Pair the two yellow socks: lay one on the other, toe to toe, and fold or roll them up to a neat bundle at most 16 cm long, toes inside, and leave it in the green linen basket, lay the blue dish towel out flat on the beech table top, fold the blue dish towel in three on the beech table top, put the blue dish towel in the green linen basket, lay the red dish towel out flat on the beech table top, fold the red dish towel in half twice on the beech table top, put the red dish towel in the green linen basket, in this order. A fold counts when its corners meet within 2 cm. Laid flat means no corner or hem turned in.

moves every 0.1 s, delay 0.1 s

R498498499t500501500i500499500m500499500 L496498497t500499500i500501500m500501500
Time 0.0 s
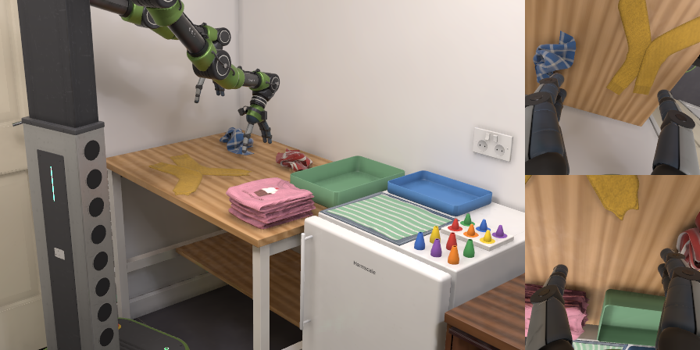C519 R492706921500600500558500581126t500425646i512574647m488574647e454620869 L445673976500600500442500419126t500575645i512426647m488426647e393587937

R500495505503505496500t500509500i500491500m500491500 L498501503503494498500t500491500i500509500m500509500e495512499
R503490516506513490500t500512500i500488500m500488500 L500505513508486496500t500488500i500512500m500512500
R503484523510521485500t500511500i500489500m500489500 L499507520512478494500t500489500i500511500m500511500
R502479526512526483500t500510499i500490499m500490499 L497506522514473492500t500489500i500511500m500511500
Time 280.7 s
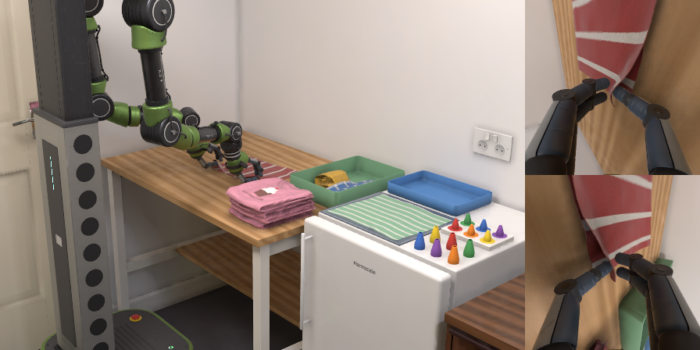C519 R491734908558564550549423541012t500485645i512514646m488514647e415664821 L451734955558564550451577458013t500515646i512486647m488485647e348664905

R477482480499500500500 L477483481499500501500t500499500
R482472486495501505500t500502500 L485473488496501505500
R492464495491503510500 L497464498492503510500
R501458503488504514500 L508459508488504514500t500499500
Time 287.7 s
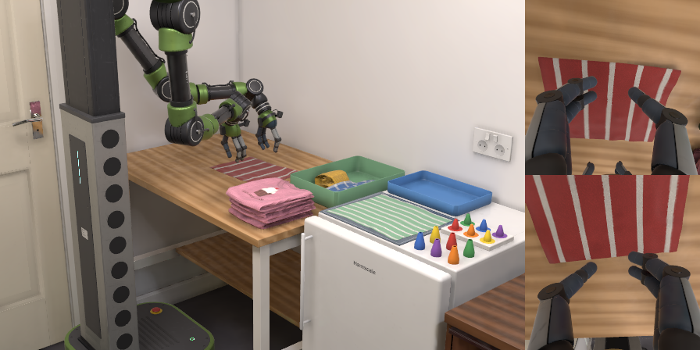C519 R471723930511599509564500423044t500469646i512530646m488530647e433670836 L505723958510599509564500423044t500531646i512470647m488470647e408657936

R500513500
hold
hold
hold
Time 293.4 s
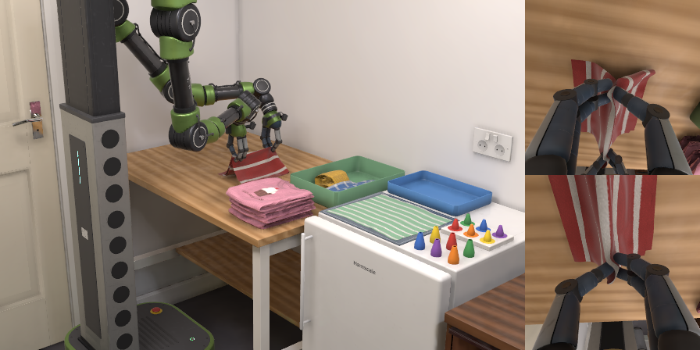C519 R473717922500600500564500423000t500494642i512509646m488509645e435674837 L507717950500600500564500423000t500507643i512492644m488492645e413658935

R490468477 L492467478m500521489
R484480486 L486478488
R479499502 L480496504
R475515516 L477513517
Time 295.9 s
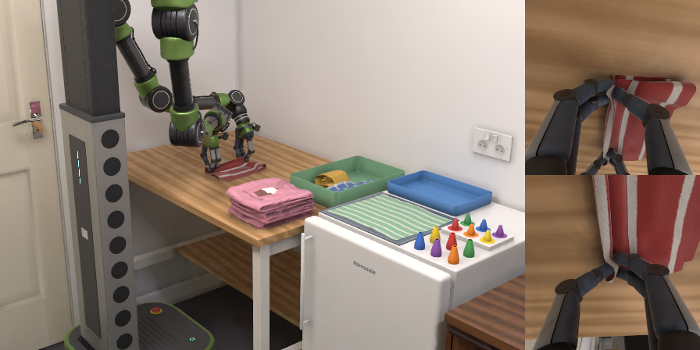C519 R446736942500600500564500423000t500494642i512510646m488509645e434673846 L480737971500600500564500423000t500506643i512491644m488492645e396666939

R499500499
hold
R499499499
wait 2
R499500499
Lt500475484
R498501499t500518490i500482491m500485493 Lt500482490i500514494m500514493
R497501499t500499499i500498497m500500498 L501499501t500500499i500499500m500499499
R497501498t500485503i500511500m500512501 Lt500515503i500488503m500487502
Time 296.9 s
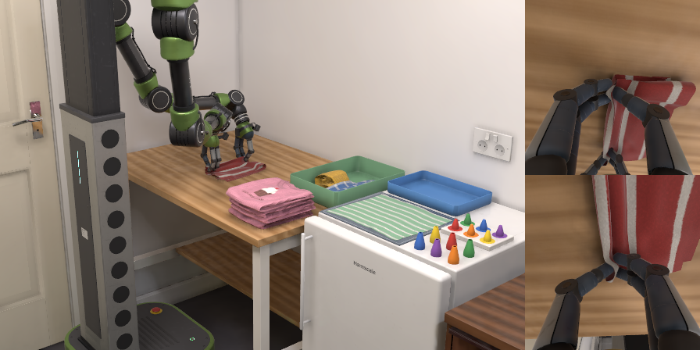C519 R446736942500600499564500423000t500494642i512510647m488509645e434673846 L480736971500600500564500423000t500506643i512491644m488492645e396666939

Rt500481503i500513500m500514501 Lt500518503i500485503m500485502
Rt500480504i500514501m500514502 Lt500519503i500485502m500485502
Rt500491501i500507500m500507501 Lt500509501i500493501m500493501
Rt500498500i500502500 Lt500502500i500498500m500498500
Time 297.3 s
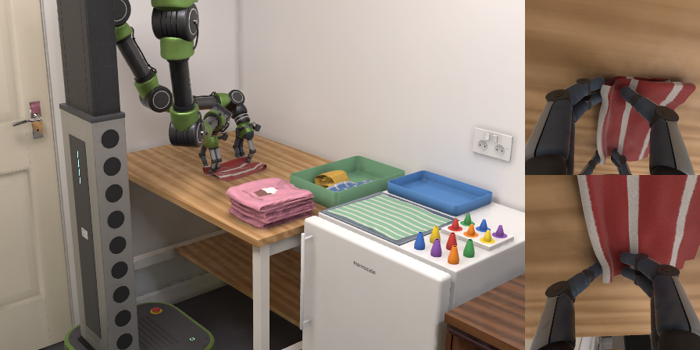C519 R446737942500600499564500423030t500475646i512523647m488522646e434673846 L480736971500600500564500423030t500524646i512477647m488477647e397665939

hold
Rt500503500i500498500m500498500
Rt500506499i500496499m500495499
Rt500509497i500493498m500492498
R500498500t500507498i500494499 L500498499
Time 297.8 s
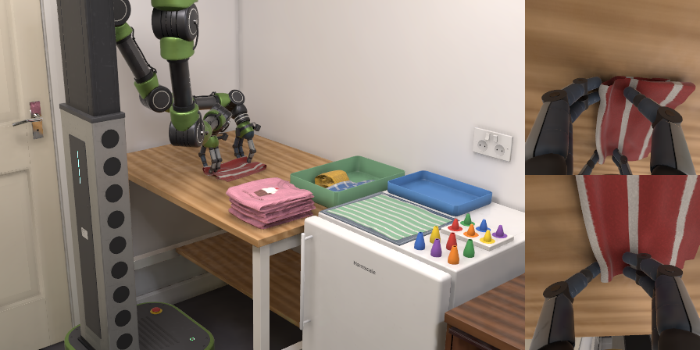C519 R446737942500600499564500423023t500480644i512520646m488520646e434673846 L480736971500600500564500423031t500525646i512476647m488477647e396665939

R500496500t500496501i500503501m500503501 L500496500
R500494500 L500494500
R499488499 L499487499
R499480498 L499480498
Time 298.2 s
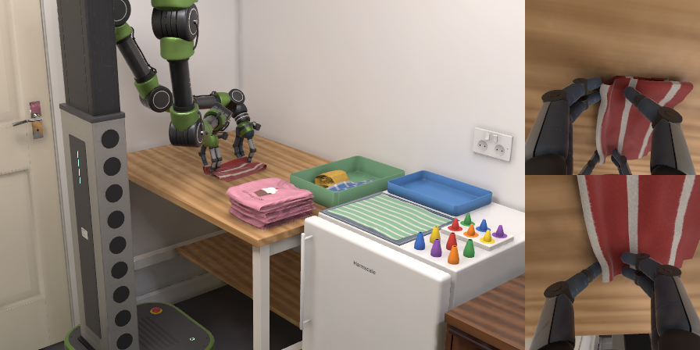C519 R446735942500600499564500423028t500477645i512522646m488521647e434673846 L480735971500600500564500423031t500525646i512476647m488477647e396665939

R494466495 L494466495
R490457491m500501500 L490457491
R490463492 L489463491
R493477494 L492477494
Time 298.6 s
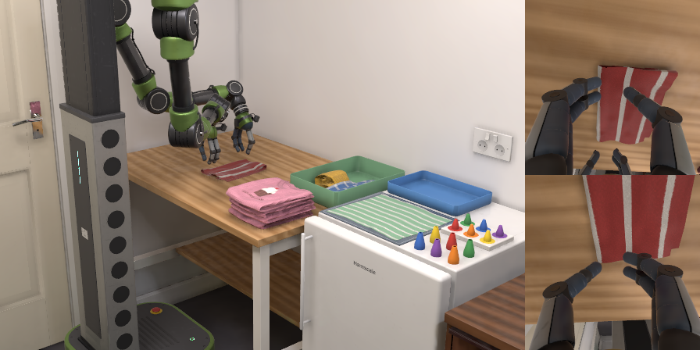C519 R444724940500600500564500423029t500476645i512523647m488523647e433673843 L478723969501600500564500423031t500525646i512476647m488477647e393667937

hold
hold
hold
hold
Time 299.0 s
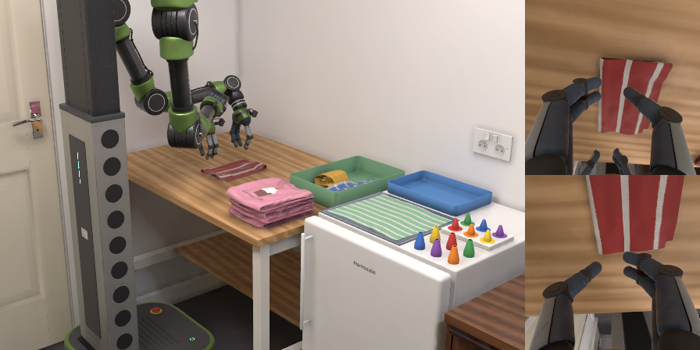C519 R443722940500600499564500423030t500476645i512523647m488523647e433673843 L477721969500600500564500423031t500525646i512476647m488477647e393667937

R499502491501491493500t500493500i500507500m500507500 L501499500506508498500t500507500i500493500m500493500
R498506482501483485500 L502498502511517496500
R497510475501476479500 L503498503515524494500t500507500m500493500
R497510473501474477500 L504498503516527493500
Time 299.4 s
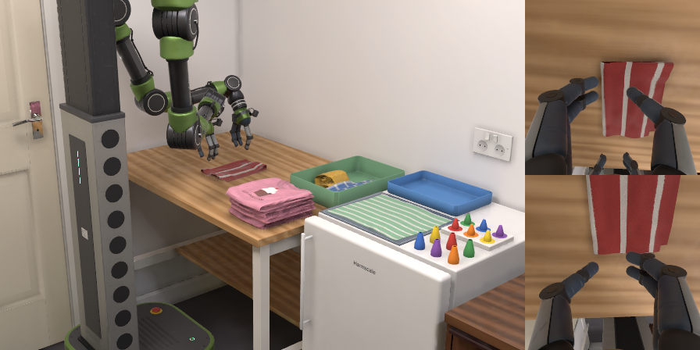C519 R443723936512599501574492433042t500470645i512529647m488529647e432674839 L478721970504600509553505415043t500531646i512471647m488471647e392668935

R498509473501473476500 L504498502516528493500
R498507474500473476500 L504497501516528493500
R498506476500473478500 L503497500515528494500
R498503477499473479500 L503497499514527494500
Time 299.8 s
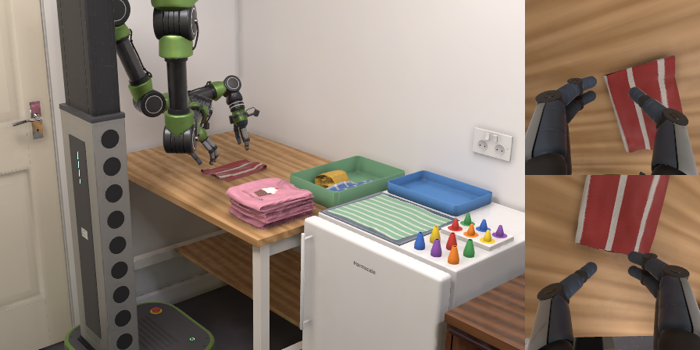C519 R443726927538592511586468461043t500469645i512530647m488530647e430674829 L480720971519595524521520404046t500532646i512470647m488469647e390669933

R498501479499474480500 L504496498512526495500
R498499479499474481500 L504496497511526496500
R499497480499474481500 L504496495511526496500
R499496481498474481500 L503496494511526496500
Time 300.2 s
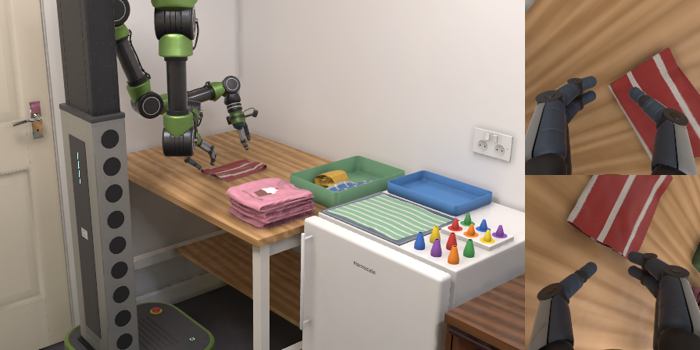C519 R443726922551583522586452483043t500469645i512530647m488530647e430674820 L481719971530591528498530405046t500532646i512470647m488469647e389670932

R499494482498474481500 L503495492511526496500
R498493482498474481500 L502495491510525496500
R498492482498474481500 L502495490510525497500
R498491483497474481500 L501495489509526497500
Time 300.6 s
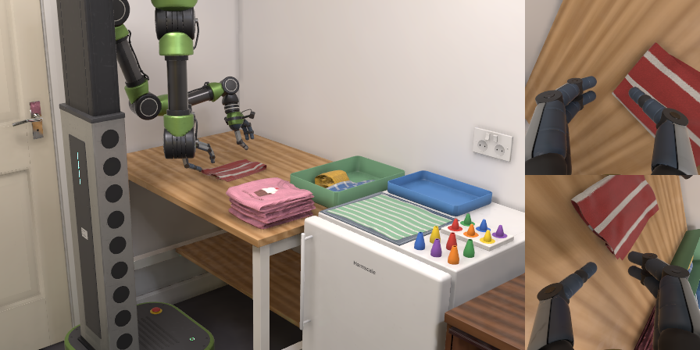C519 R443723916559572536575434508043t500469645i512530647m488530647e432672812 L483718968542586529473542413046t500532646i512470647m488469647e387670930

R497490483496474482500 L501495488509526498500
R497489483496474482500 L500495487508526498500
R497488484496474482500 L500495487508526498500
R497488485497476482500 L500496487508525499500
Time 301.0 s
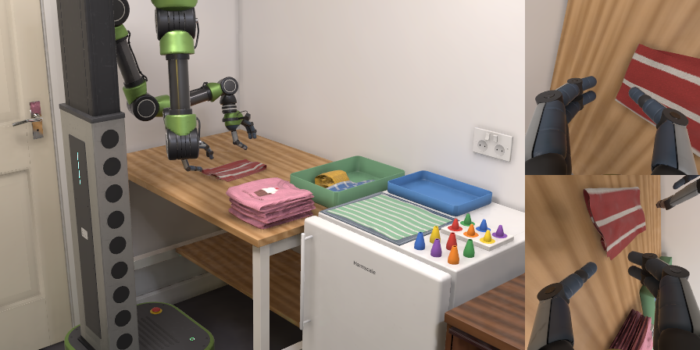C519 R442720911560562551554422531043t500469645i512530647m488530647e436670803 L483716964552582523451550429046t500532646i512470647m488469647e385671928

R498492489498482487500 L500497491506518499500
hold
R499498498 L499499498
L499499499
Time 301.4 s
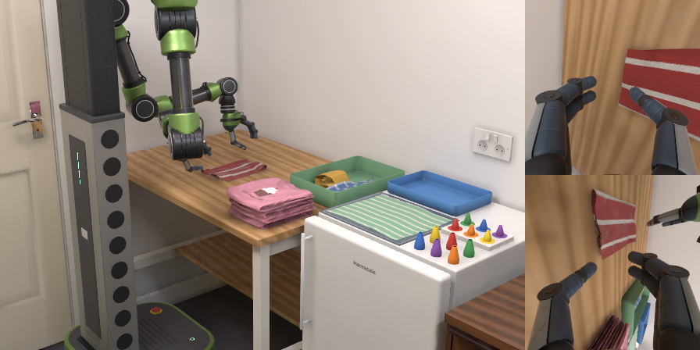C519 R442718909558556560540417539043t500469645i512530647m488530647e438669799 L484716962556581519441554440046t500532646i512470647m488469647e384671927

hold
hold
R499502499 L499502499
R499509499e500509501 L499508499e500509500
R499518499e500518501 L499518499e501518500
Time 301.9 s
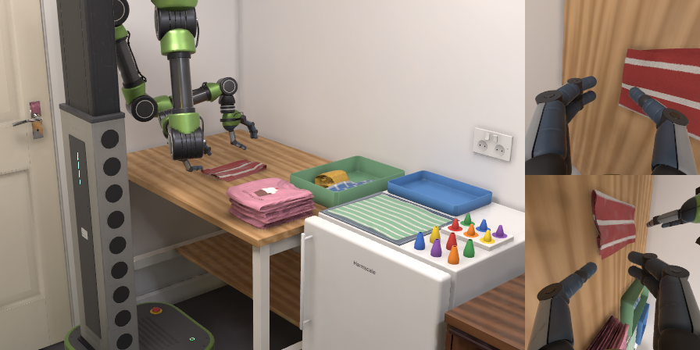C519 R442719909558556560540417539043t500469645i512530647m488530647e438669799 L483716962556581519441554440046t500532646i512470647m488469647e384672927

R499526500e500526501 L499525500e501525500
R500528500e500528501 L500528500e501528500
R500526500e500528500 L500526500e501528501
R499518500e500522500 L499518500e501522500
